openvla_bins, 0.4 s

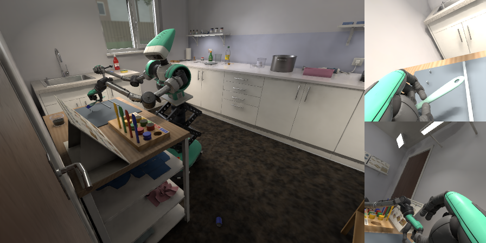R -676 -398 1385, 46 79 -41, -1 -46 -89, 32, tips 15 23 124, 23 70 125, 7 70 125, -10 40 66, -22 39 60. L -648 -151 1247, -11 78 62, 95 26 -15, 0, tips 18 -35 106, 19 -56 107, 6 -45 63, -10 -43 56, -22 -41 51. Base. Camera 1347, -3 -89 -46

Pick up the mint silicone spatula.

128 128 128 128 128 128 86 128 128 128 128 128 128 128 128 128 128 128 128 128 128 128 141 112 132 141 166 167 0 128 128 128 128 128 128 128 128 128 128 128 128 128 128 128 128 128 128
